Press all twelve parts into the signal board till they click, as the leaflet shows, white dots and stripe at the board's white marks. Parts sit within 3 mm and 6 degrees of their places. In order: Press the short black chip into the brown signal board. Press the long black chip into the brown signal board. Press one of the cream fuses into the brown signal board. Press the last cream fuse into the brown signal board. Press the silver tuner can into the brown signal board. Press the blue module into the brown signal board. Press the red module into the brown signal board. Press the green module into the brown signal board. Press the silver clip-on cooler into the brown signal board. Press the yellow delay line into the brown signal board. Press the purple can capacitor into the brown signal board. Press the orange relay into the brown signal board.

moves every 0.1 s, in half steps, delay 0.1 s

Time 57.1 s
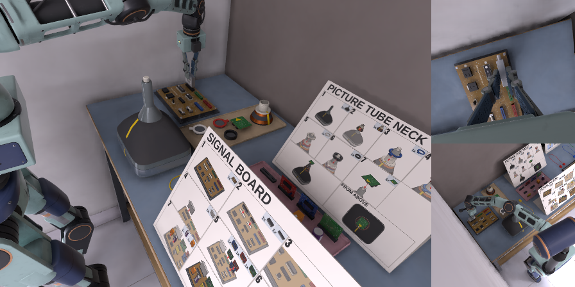C541 R483630522497598517586493551015e451541431

R498504499500498500500
R498506499
R500508500
R502508501
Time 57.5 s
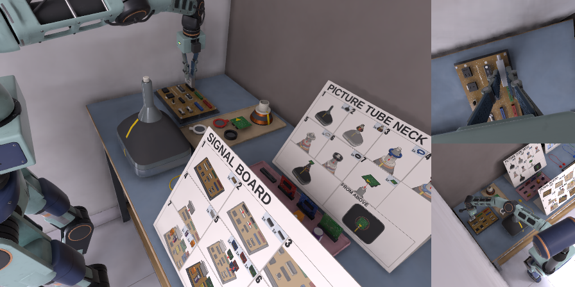C541 R483632522497598517585493552015e451542431

R500508500
R500508500
R500510500
R500510500
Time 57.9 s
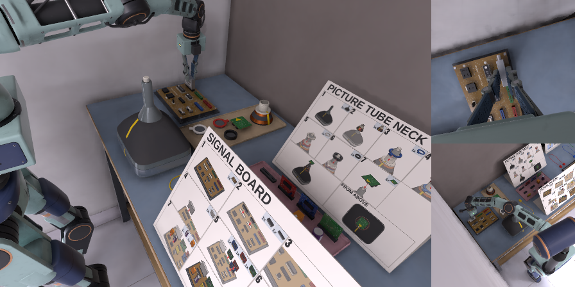C541 R483633522497598517585493552015e450543432

R500510500
R500510500
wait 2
R500504500
R500498500
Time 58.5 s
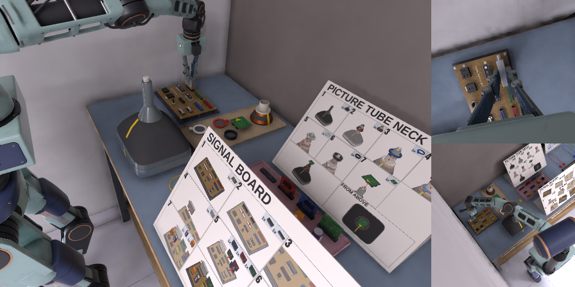C541 R483633522497598517585494552015e450543432

hold
R500496500
hold
hold
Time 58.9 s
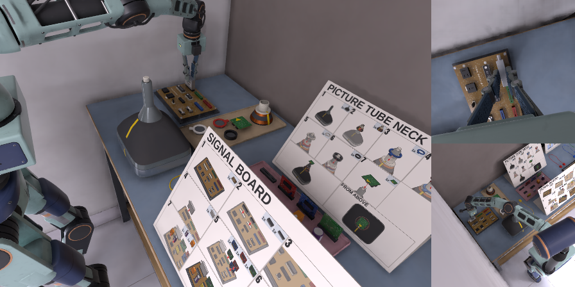C541 R483633522497598517585494552015e450543432

R500496500499500497515
R500496500499500497507
hold
R501502498500500500500
R500498500
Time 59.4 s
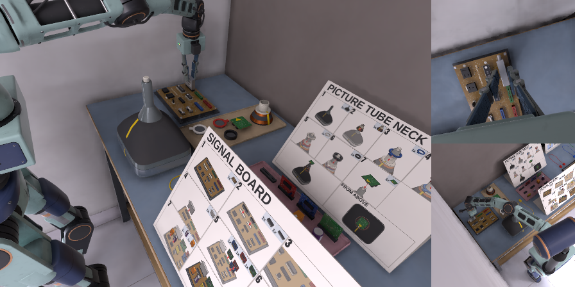C541 R483633522498599517585493552023e450543432

R500486500
R503466493500502500500
R510448480499508502500
R526444456499518504500
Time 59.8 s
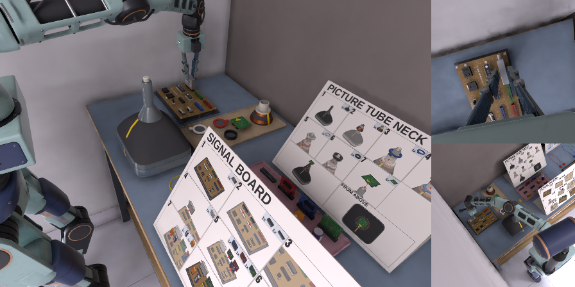C541 R484628521498599517586493550023e452537429

R543460425496530505500
R557480400494538504538
R564492388493544506500
R566498382493546506500e539462419
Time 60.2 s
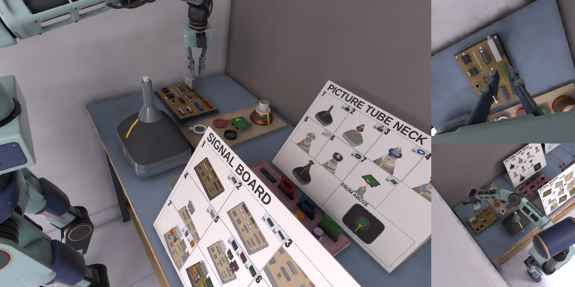C541 R494621503499599515596497528026e461524414

R568500377493548506500e535468417
R566500382495546507500
R568502378494548504500
R567500380494548504500
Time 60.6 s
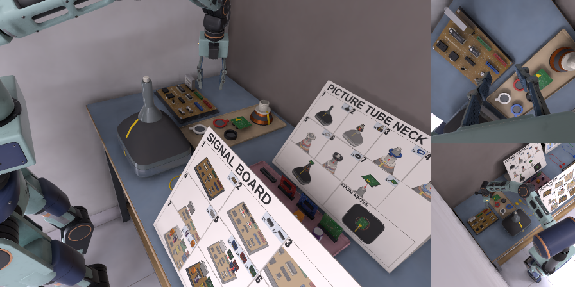C541 R511621473500599511599501488061e467516397

R567500380494548504500
R569500381495546502500e512488442
R568500378493548502500e512494442
R567500380493546502500
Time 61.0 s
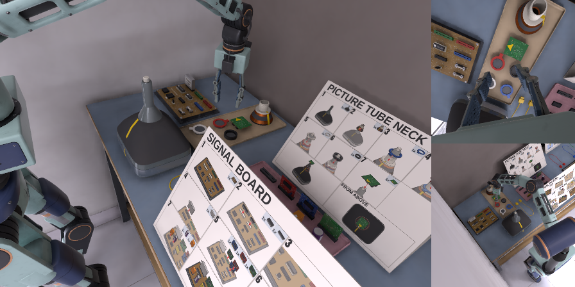C541 R523621450502600508590502457061e470513384

R567500380495546502500
R567502380496548500500
R565502386496546500500
R557506400496540500500
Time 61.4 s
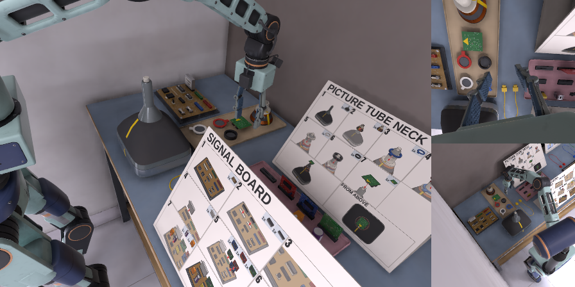C541 R538621424503600504569501428061e472514374

R540512427496528499500
R525514454496518499500
R511510483
R503508497
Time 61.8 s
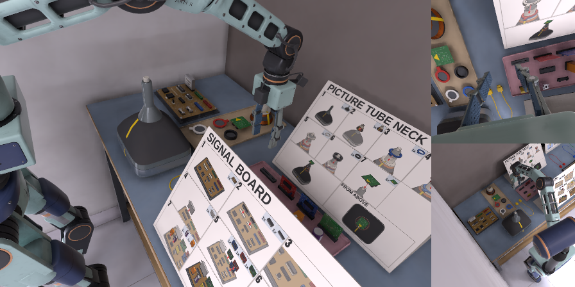C541 R546623410503600501554499416061e473517371

hold
R500500500
hold
hold
B500498500
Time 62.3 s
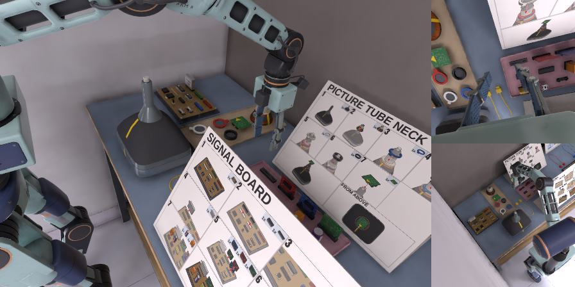C541 R546624410504600501555499416061e473517372

B500493500
B500485500
B499478500
B499472500
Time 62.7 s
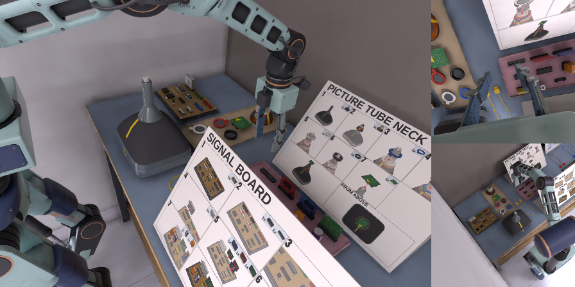C541 R548623407504600500555498416061e476517367

B500469500
B500468500
B500470500
B500473500
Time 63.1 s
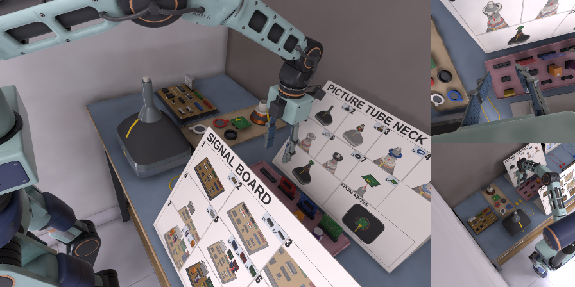C541 R556624393504600501555499416061e483517355

B500479500
B500486500
B500494500
hold
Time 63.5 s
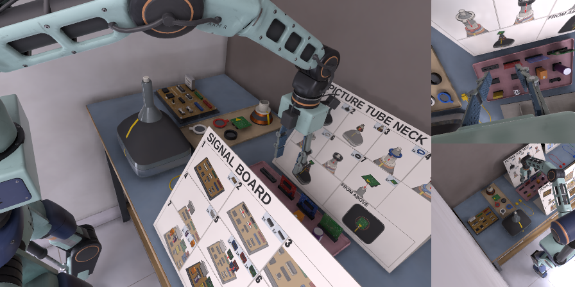C541 R559624387503600501555499416061e486517349

R500500500500502500500
hold
hold
R500500500
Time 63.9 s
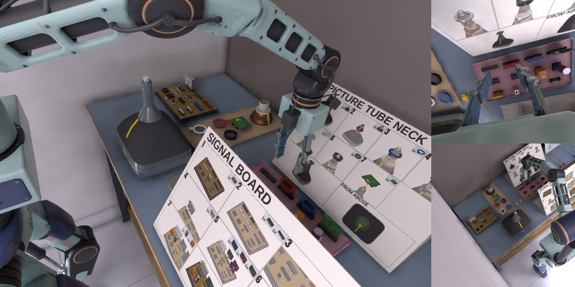C541 R559624388503600501554499416061e486517349

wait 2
R502500494
R509500484
R522502461
R534504440
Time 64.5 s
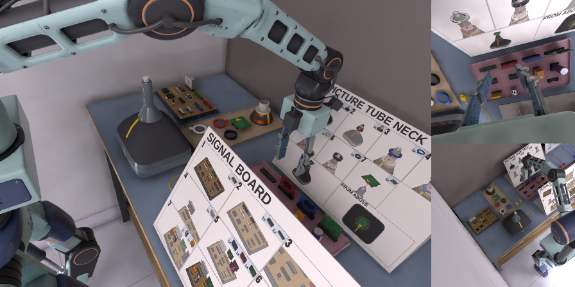C541 R561624384504600501554499416061e486518348

R541514424
R544526423
R536534437
R523536458
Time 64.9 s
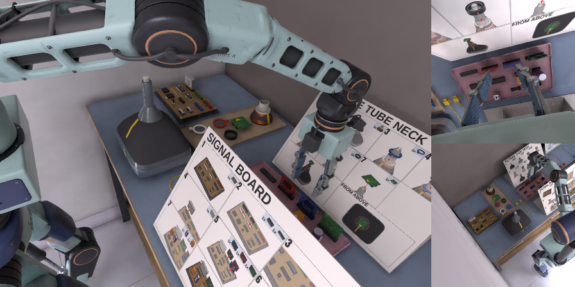C541 R570629367503600501554499416061e489528343

R513526479
R506514491
hold
R500502500
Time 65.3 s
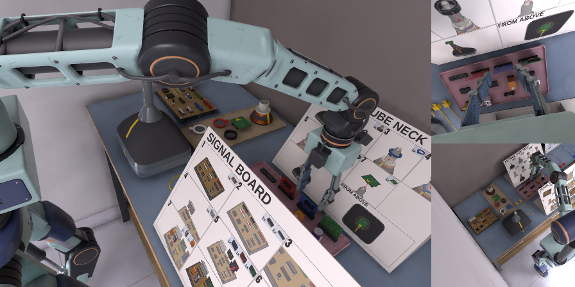C541 R571632366503600501554499416061e490532342

hold
hold
R500504500
R500510500
R500516500
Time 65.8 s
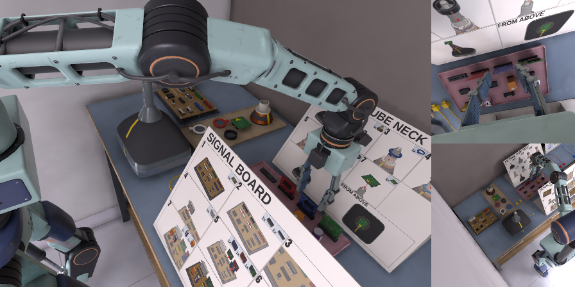C541 R571633366503600501554499416061e490532342

R501518503
R502518501501500498500
R500518500
R500512500
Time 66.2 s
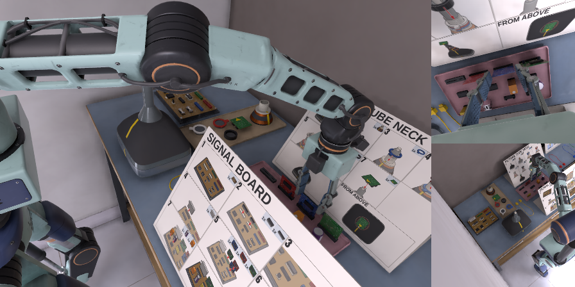C541 R572637366504600501554499416061e490534342

R500506500
R500502500
R500502500500500500484
R500500500
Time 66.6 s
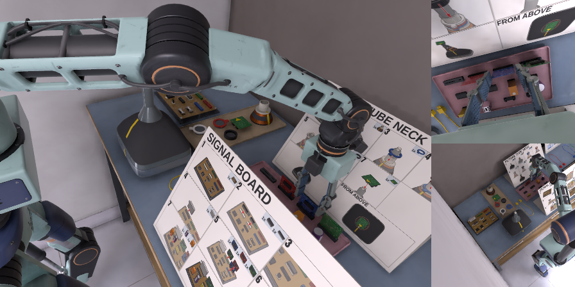C541 R572638366504600501554499416060e490535343

hold
hold
hold
R500498500
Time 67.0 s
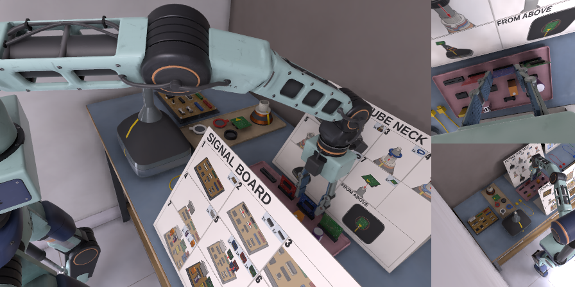C541 R572638366504600501554499416055e490535343

R500494500
R500488500
R500484500
R500480500
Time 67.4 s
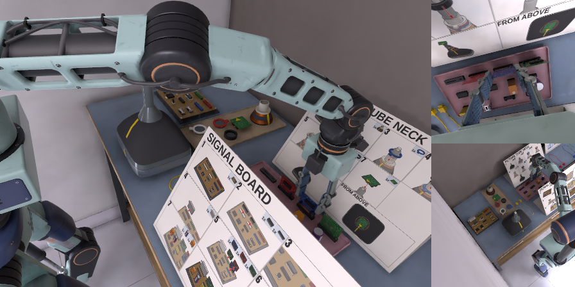C541 R572636366504600501554499416055e490533342

R498476499
R498484499
hold
hold
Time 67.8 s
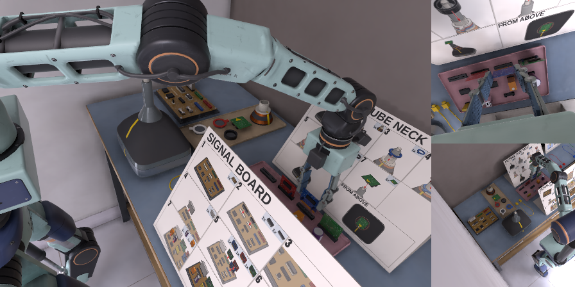C541 R571632366504600501554499416055e490531342

hold
hold
R502490501
R499478502
R493456512
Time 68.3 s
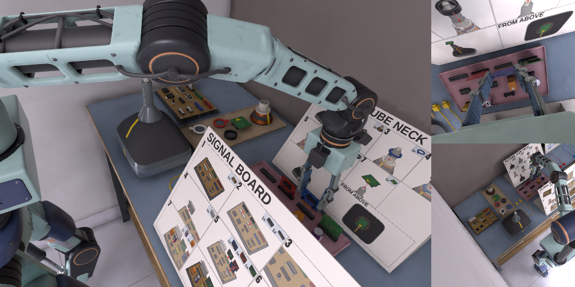C541 R571630366504600501554499416055e489529342

R481442527e493454497
R463450556499500502500
R445468584
R432486606
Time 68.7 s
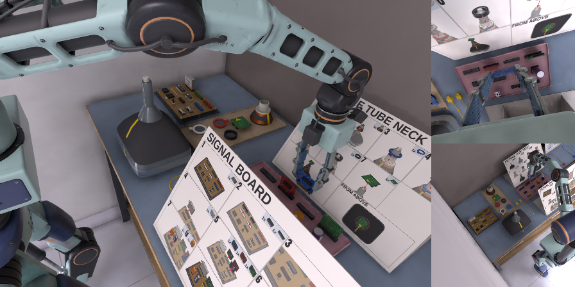C541 R564620377504600501554499416055e486518344

R427496613499500502500
R424500616
R426500617
R426500615e484482556
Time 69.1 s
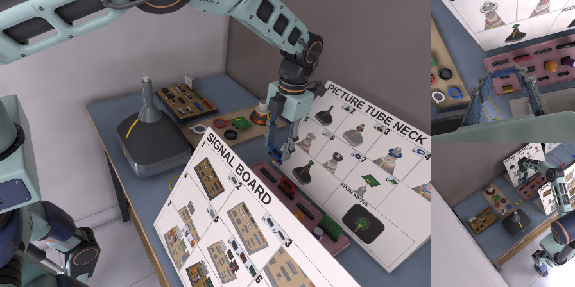C541 R548620402504600500554498416055e482509356

R425500614499502502500e483490558
R424500614
R423500618
R426500615
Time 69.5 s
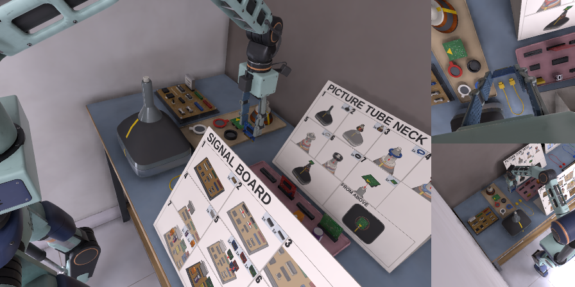C541 R532620427504600500553498415055e478507370

R426500617501500503500
R426500617
R424502616e474520571
R424502616e471526572
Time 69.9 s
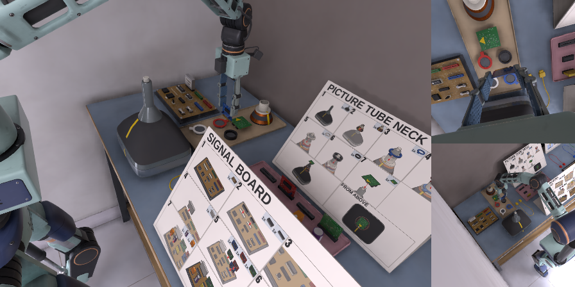C541 R514620456503600500553498415055e472510386

R425504614500502500500e465532577
R427514613e462544580
R432528606e463556578
R449542581
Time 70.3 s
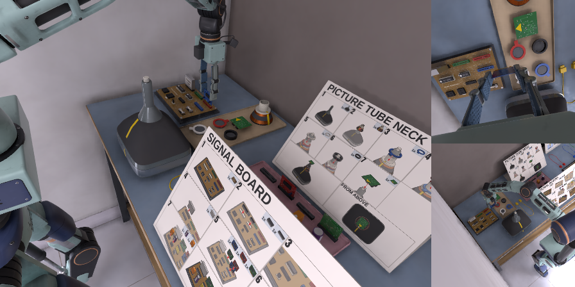C541 R500623477503600499552498415055e464520403

R462548558502500501500
R482536529
R494520510
R499506502
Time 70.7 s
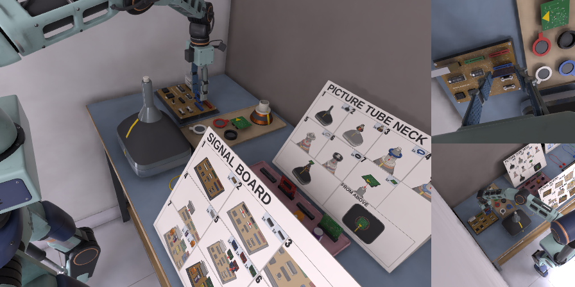C541 R495631485502600500552498415055e460528410

R500502500
hold
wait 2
R500502500
hold
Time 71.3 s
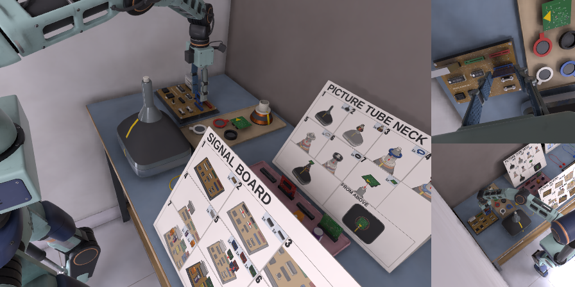C541 R495631485502600500552499415055e460528410

R500504500
R500506500
R500508500
R500508500
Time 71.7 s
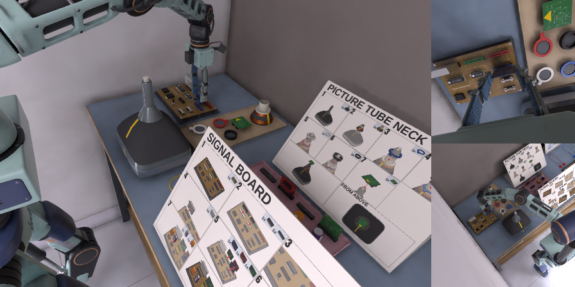C541 R495632485502600500552499415055e460529410

R498510499501500498500
R498512499
R500514500
R500516500
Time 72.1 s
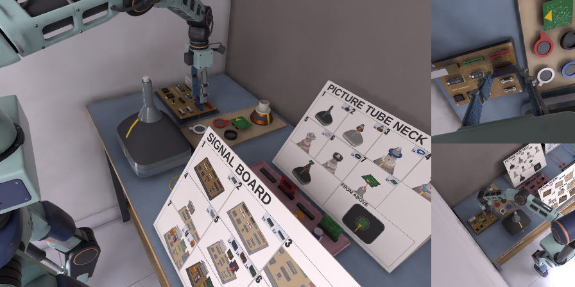C541 R495633485504600500552499415055e460529410

R500518500
R500520500
R500520500
hold
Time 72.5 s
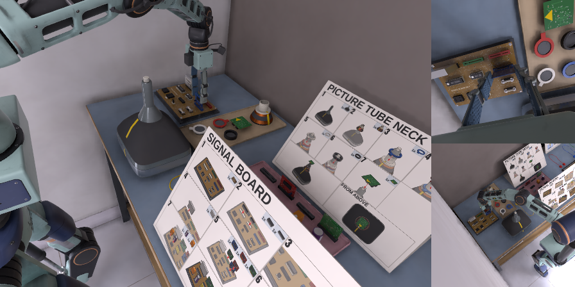C541 R495634485503600500552498415055e460530411

hold
hold
R500506500
R500498500
hold
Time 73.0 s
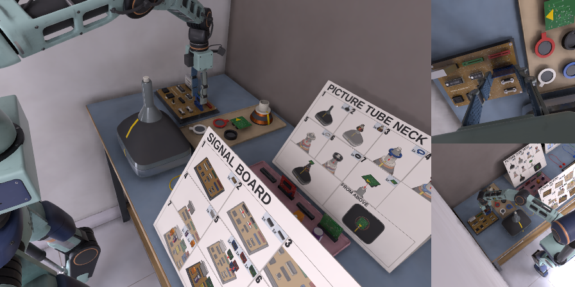C541 R495634485503600500552498415055e460530410

hold
hold
hold
R500498500500500500515
R500498500500500500507
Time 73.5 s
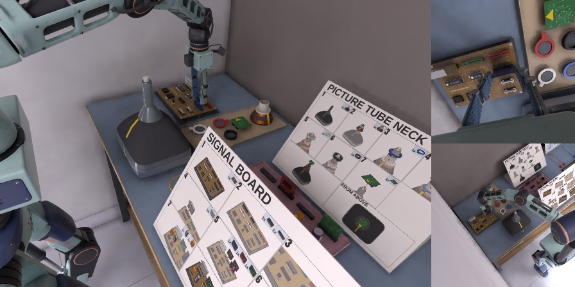C541 R495634485503600500552498415058e460529410

hold
hold
R500494500
R500486500
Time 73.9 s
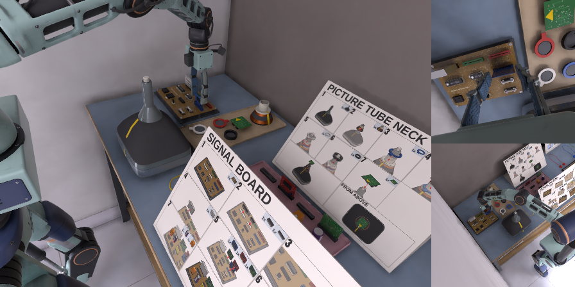C541 R495633485503600500552498415062e460529410

R501472498
R503456493
R514458475
R533474451501500498500
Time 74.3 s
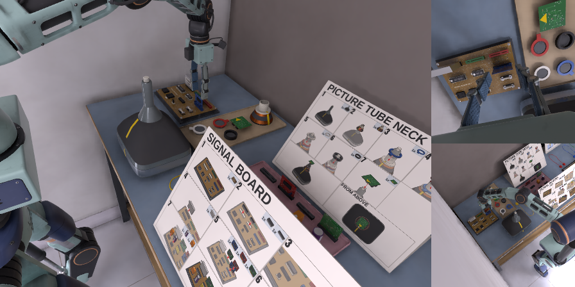C541 R496626483504600500552498415062e461523408

R553492422501500496503
R566498399501498496500e541450424
R573498387503498497500e545454414
R578500380504500495500e539458412
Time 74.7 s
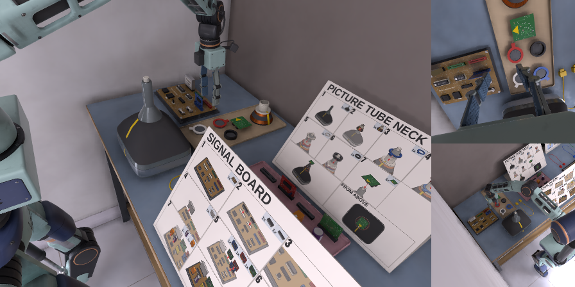C541 R509625462507600502553499415065e469512392

R573500382502500494500
R574500383502498494500
R577500382
R574500383501500496500
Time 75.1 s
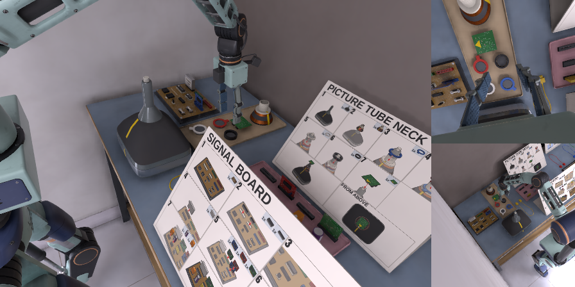C541 R526625436510599505553499415065e475505375

R574500383502500494500e522490418
R574500383504500495500
R575500381504500495500
R576500384502498494500
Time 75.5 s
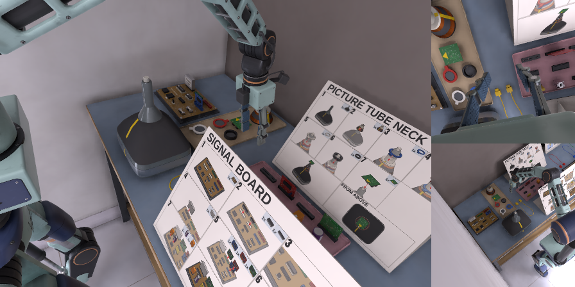C541 R542625411513599508553499415065e480504357

R574502385502498494500
R573510387502500494500
R563520402502500494500e516532438
R546532428501500496500
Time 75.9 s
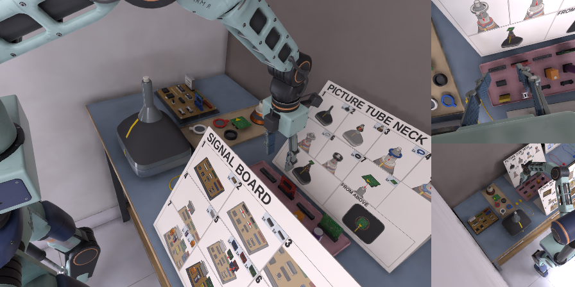C541 R557627387517598510554499416065e483509342

R527532459
R514524480
R504510495
hold
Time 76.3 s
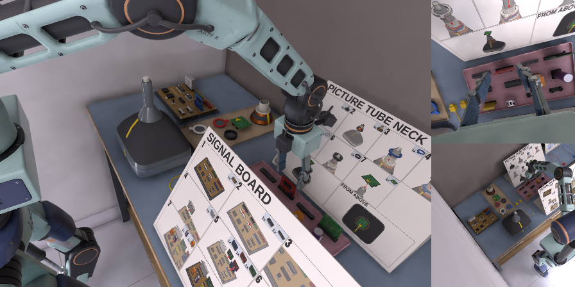C541 R561632381517598510554499416065e485514339

hold
R500500500
hold
R500504500501500498500
R500508500
